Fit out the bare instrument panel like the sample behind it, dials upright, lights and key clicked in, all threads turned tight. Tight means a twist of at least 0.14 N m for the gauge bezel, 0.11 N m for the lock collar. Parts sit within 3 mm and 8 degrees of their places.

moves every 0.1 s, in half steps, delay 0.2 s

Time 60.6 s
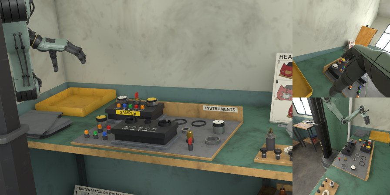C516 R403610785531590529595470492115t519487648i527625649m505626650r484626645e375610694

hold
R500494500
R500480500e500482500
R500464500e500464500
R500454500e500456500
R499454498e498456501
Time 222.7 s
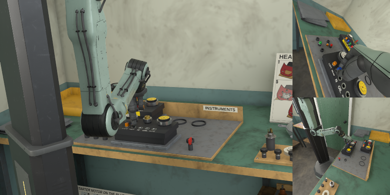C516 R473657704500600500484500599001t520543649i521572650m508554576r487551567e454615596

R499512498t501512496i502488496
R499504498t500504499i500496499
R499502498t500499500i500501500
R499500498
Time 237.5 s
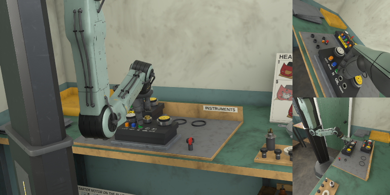C516 R479656701500600502492498600000t519548649i522562650m508554576r487551568e453615594

R499480503498498501500t501487500i499514500m499499511r500498510
R492464508503498501500t500486501i498514500m499499509r500498508
R466464528509500500500t500490501m500498505r500499505
R441476550516500502500t500496500m500500502
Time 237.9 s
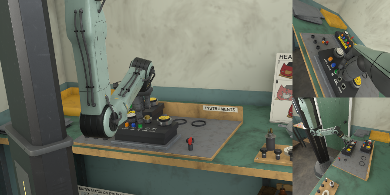C516 R478652702500600501491499600006t519538648i521574650m508553587r487548577e454615595

R431496561522500501500m500500502
R431512563525502502500m500500501r500500501
R431518561526500504500
R433522557526500504500
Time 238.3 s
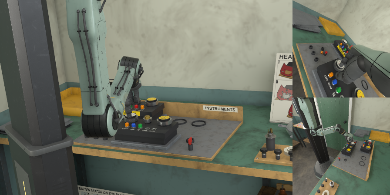C516 R462651717499598518492482598011t519535648i520578650m508552590r487548580e454615595

R438522553523500503500
R446522547519500503500
R460518537513500501500
R470514526509500500500
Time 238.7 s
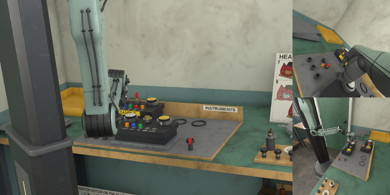C516 R450655729497595532492468595011t519535648i520578650m508552590r487548580e455615596

R483508516505500502500
R492504508
R497502503503500501500
hold
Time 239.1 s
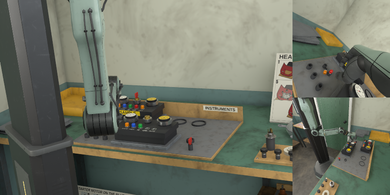C516 R446657732497594535493465593011t519535648i520578650m508552590r487548580e455615598

R498500501
hold
R500500500
hold
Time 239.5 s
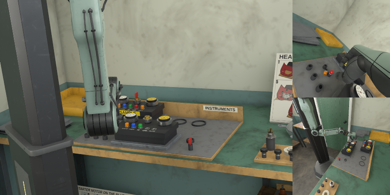C516 R446657732497594535493465593011t519535648i520578650m508552590r487548580e455615598

hold
R499506507495500498500
R496510515488500498500
R494512520480500500500
R493516523475500498500
R494518527472500497500
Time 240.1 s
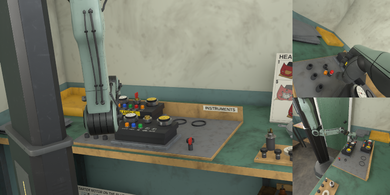C516 R445658734498595530492470595011t519535648i520578650m508552590r487548580e455615604

R493520525471500498500
R494528520471500499500
R496536517475500498500
R498534510
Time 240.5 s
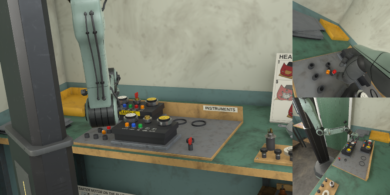C516 R444664739499600506492494600011t519535648i520578650m508552590r487548580e454613620

R499528503497500499500t500501500i500499500
R501520497t500505500i501496500
R499510498
R499506498t500504500i500495500
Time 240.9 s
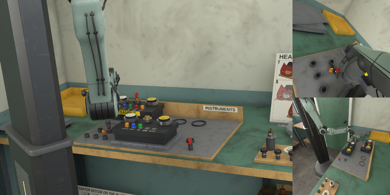C516 R444670740500600500492500600011t519535648i521577650m508552589r487548580e454612624

R500504500t500504500i500496500
Ri500496500
Rt500501500i500499500
Rt500505498i501495498m500500498r500500498
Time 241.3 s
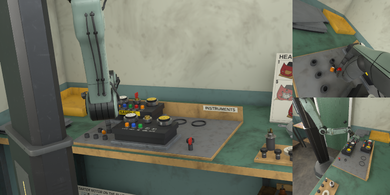C516 R444671740500600500492500600003t520540649i521572650m508552589r487548580e454612624

Rt501509497i502491497m500500496r500500496
Rt501510497i502489497
R500492500t501510497m500500496r500500496
R500480500t501510497m500500496r500500497
R501458497500506500500m500500496r500500497
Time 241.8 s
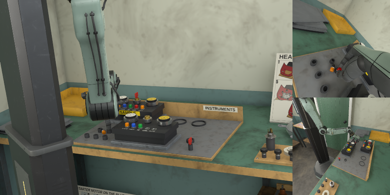C516 R444671740500600500492500600001t520541648i522571650m508552586r487548576e454612624

R508438492500514500500m500500496r500500497
R522426480498528501500
R536422462498540501500i501489496m500500496r500501497
R551434447500548500500
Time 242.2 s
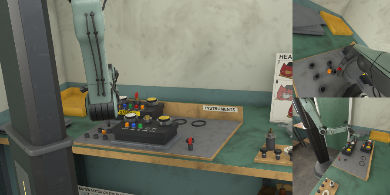C516 R446658738500600500504500600001t520541648i522571650m508553580r487548572e454612622

R562452438499554498500
R569468433497558499500i502490497m500501498r500501498
R570480430497562499500
R572492429497562499500
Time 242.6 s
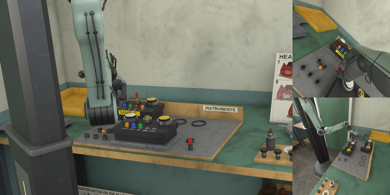C516 R458647725499600501542500591002t520541648i521570650m508553577r487550569e454614613

R572500429497558499500r499502499
R574506429499556498500
R573514427499552498500
R563520435497542499500
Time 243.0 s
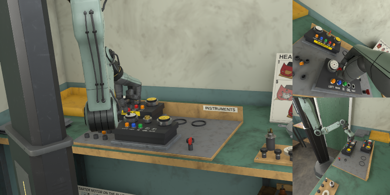C516 R472646711499600501574500567002t520541648i522571650m508554576r486551568e455615604

R550524450497530499500
R532524469497518497500
R516522487499508498500
R507516495
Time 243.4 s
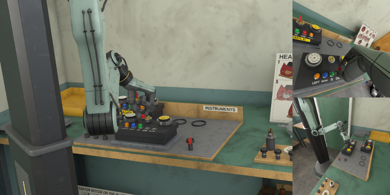C516 R484650699499600501590501544002t520541648i522571650m508554576r486552567e455615598

R501510497499502498500
R500504500
hold
hold
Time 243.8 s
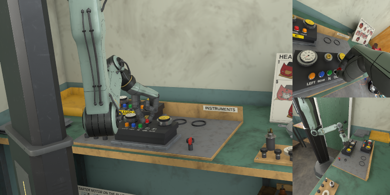C516 R486653697500600500591500542002t520541648i522571650m508554576r486552567e455615597

hold
hold
R500504500t502514496i502486495
R500508500t502515496i502485495
R500514500
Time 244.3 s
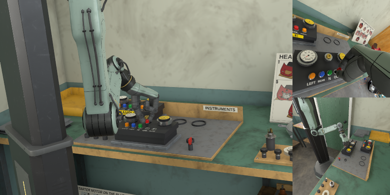C516 R486653698500600500591500542002t520541648i522571650m508554576r486552567e455615597

R500520500t502515495
R499520498
R499516498
R500514500
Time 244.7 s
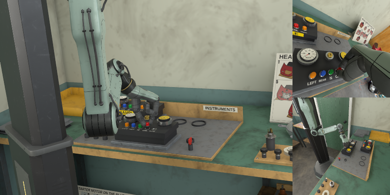C516 R486657697500600500591500542001t520542648i522571650m508554576r486552567e455615596

R500510500t502511497i502488496
Rt501504499i501496499
R500504500t500499500i500501500
R500502500
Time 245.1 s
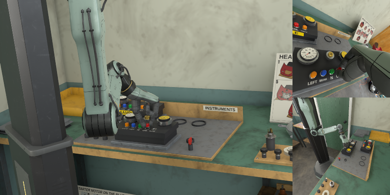C516 R486657698500600501591499542002t520542648i522572650m508554576r486552567e455615596

Rt500499500
R499500498t500499500i500501500
Rt500497500i499503500
hold
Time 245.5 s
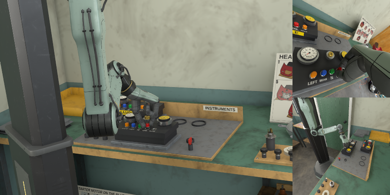C516 R486658698500600500591500542004t520540648i522573650m508554576r486552567e455615596

Rt500499500
R501498502i500497500m500499514r501496512
R501488502t500504501i501494500
R500478500
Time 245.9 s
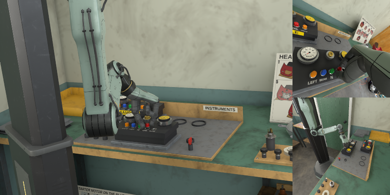C516 R486657698500600500591500542006t520538648i521574651m508552584r487549574e455615596

R500478500t499504500i500499499
R500484500t499505500
R500490500t500505500
R500494500t500505500
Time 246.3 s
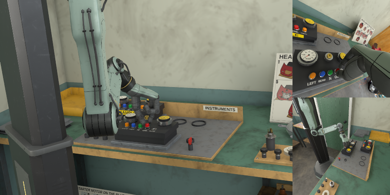C516 R486653698500600500591500542000t519544649i521572650m508553590r487548579e455615597

Rt500505500i500502501
R500502500t500501499i500501500
R500506500t501505498i501495499m500500498r500501499
R500510500t500502500i500497500m500500499r500500501
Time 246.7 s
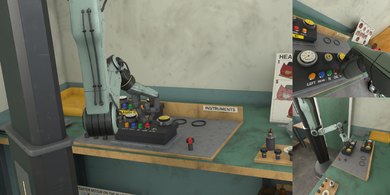C516 R486653698500600500591500542000t520548648i521573650m508553590r487548579e455615597

R500512500i500497501r500500501
R501514497i500498501m500500501
R501518497i501495500
R501524497i501494500
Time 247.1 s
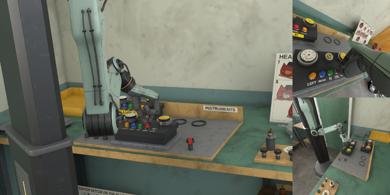C516 R486655698500600501591499542000t520551648i522569651m508553589r487548580e455615597

R501528497t500502499i501495498r500500499
R502526499t501506498i501493497m500500497r500501497
R501528497m500499496r500500496
R501530497r500500496
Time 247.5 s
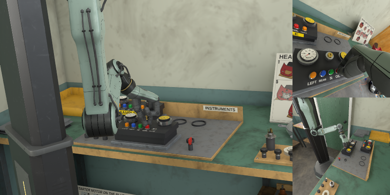C516 R486656698500600501591499542000t519551648i522567650m508553588r487549578e455615596

Rm500500496r500500497
hold
hold
R502514499t501503499i501495498r500501499
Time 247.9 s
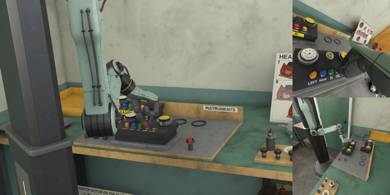C516 R485656698501600502591499542000t519551648i522568650m508552584r487549574e455615596

R500496500t500499501i500499500m500500506r500500505
R497478503498500501500t500499500i500496499
R489462509t501504499i501493498m500500502r500500502
R459458527505504502500t501507497i502491497m500500497r500500497
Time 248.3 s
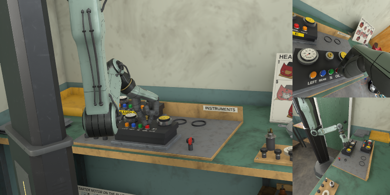C516 R485654698500600500591500542000t519550649i522567650m508552588r487549578e455616597

R431466547510508502500t501508497i502491497
R417484560510512502500t501508497m500500496r500500497
R412500564512512503500t501509497i501490497m500500496r500500497
R412510564513512505500t501510497i501489496m500500496r500500497
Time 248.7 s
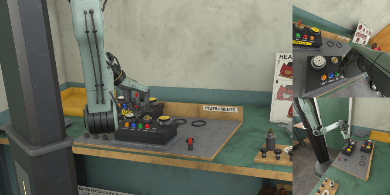C516 R472647707499600506593499536000t520551648i523565650m508552585r487549575e454615606

R415516559514514507500t501511497i501488496m500500496r500501497
R416522558516514506500t501504499i501496499m500500496r500501497
R418530558514512507500t500501499i500498499m500501497r500501497
R430538550511508506500i501498499m500501500r500501499
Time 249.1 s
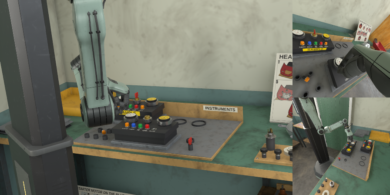C516 R453651721497598517597498526000t519551648i522565650m508553579r487550571e449613618

R445540539509506505500t500502499m500500502r500500501
R463538525506504504500m500500503r500500502
R480532513503502503500r500499502
R493522505503502503500m500500502r500500502
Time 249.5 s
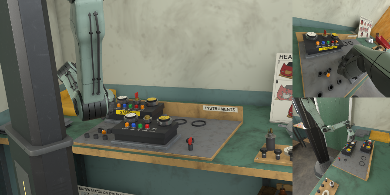C516 R440659731496597524598499521000t519550648i523565650m508553580r487550571e444611626

R498514501
R500508500
hold
hold
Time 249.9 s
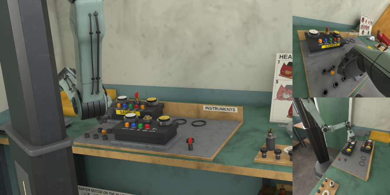C516 R439663732495597525598500520000t519550648i523566650m508553582r487550573e444611627

hold
hold
R499506503
R499514507
R497520514
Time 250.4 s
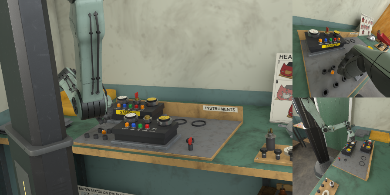C516 R439664732495597525598500520000t519550648i523566650m508553582r487550573e444610627

R496524517i500497499
R496526515
R496528511
R498524505
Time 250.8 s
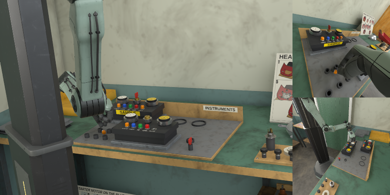C516 R438669735495597525598500520000t519550648i522565650m508553582r487550573e442609630

R500516500
R500512500
R500508500500502500500
R497504499500512500500
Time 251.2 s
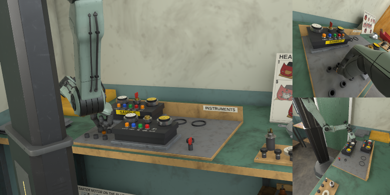C516 R438673736495597525598500520000t519550648i522565650m508553582r487550573e442609631

R494502496500522500500t501505499i501496499
R491502495500530500500i501495499m500500499r500500499
R491502495500534500500
R491502495498538501500t500505499
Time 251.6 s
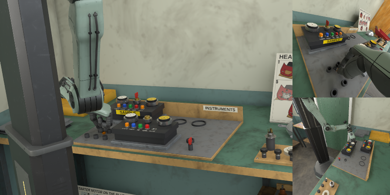C516 R437673735499596526600500505000t519550648i523566650m508553582r487550573e439607636

R489502494498540501500t501506498i501494498m500500498r500500499
R489504496498538501500r500500498
R491504495498538501500i500494498r500500499
R492502497498536501500i500494498
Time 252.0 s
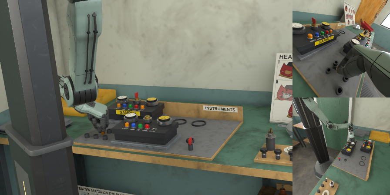C516 R435673734507596526596500472000t519551648i523565650m508553580r487550571e434601646

R493502499498530501500m500500501r500500501
R496498500498518501500t500503499i500496499
R497494499t501502499i501497499m500500502r500500501
R500488500t500498500i500501500m500500503r500499503
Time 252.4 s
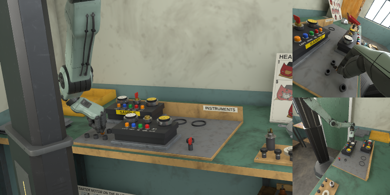C516 R434673733512597523589500455000t519550648i522565650m508553580r487550571e430595654

R500482500t500490500i499508500m500499506r500499506
R500478500t500485500i498512500m499500507r500499507
R500478500502500499500i498511500m499500506r500499505
R498486495515500494500m500500503
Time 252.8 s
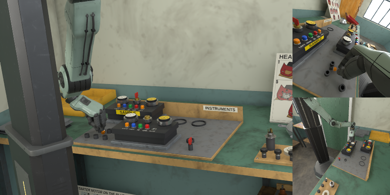C516 R434670733512597523589500455001t519542648i521572650m508552586r487549577e431595653

R497496488527500486500
R496500486533500481500
R494500487536500482500
R495500489534500483500
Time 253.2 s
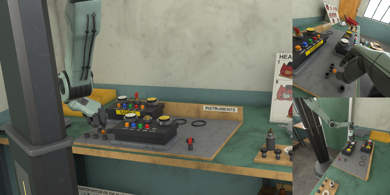C516 R434667732520590539589500455011t519535648i520578650m508552589r487548579e431600645

R496502491532500484500
R498502495520500491500
hold
hold
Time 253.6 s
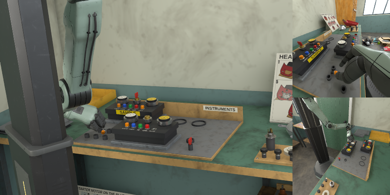C516 R433667731529577557589500455011t519534648i520578650m508552589r487548579e430604638

hold
R503504503496500502500
R506508508493500503500
R509514516489500505500
R512518519487500506500
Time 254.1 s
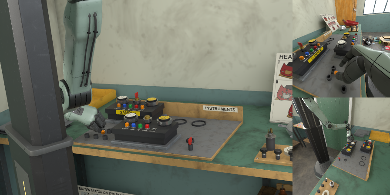C516 R434668732528578555589500455011t519534648i520578650m508552589r487548579e431603639

R512520519487500506500
R509520516490500507500
R507520510
R503516503498500501500
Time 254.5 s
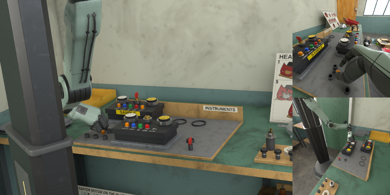C516 R436672735525584549589500455011t519534648i520578650m508552589r487548579e430600646

R503512501
R501510502t500501500i500498500
Rt500504500i500495500
R500504500
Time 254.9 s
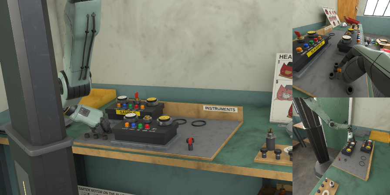C516 R437676736524585547589500455011t519535648i520578650m508552589r487548579e429598648

Rt500504500i501495500
Rt500504500i501495500
Rt500504500
Rt500505500i500497500
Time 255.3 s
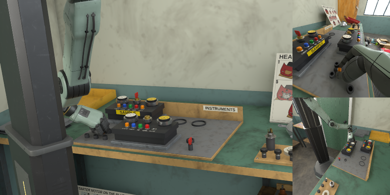C516 R436676736524585548589500455006t520537649i521571650m508552589r487548579e429598648

Rt500506500i500498500
R503502501t500504500i500499500
Rt500507498i501493498m500500499
R504502500t500512496i502487496m500500496r500500497
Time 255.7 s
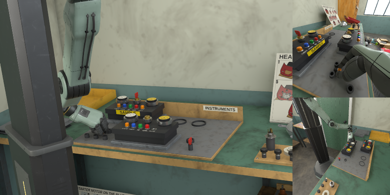C516 R436676736523585548589501455003t520538650i521570651m508552589r487548579e429598648

R504500498t501516494i503484494r500500496
R502496499m500500496
R500488500t501515496i502487496m500500496r500500496
R500472500499498498500t501510498i501491498m500500496
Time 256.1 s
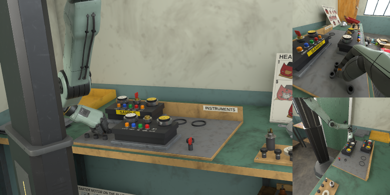C516 R437676736524585547589500455001t520540649i522567650m508552585r487548576e430598648

R500464500496490491500t501508498i501493498m500500496r500500497
R500472500486470469500i501492497m500500496r500501497
R498484501477450447500m500500496r500501497
R497490503468442437500t501510497i501491497m500501497r500501497
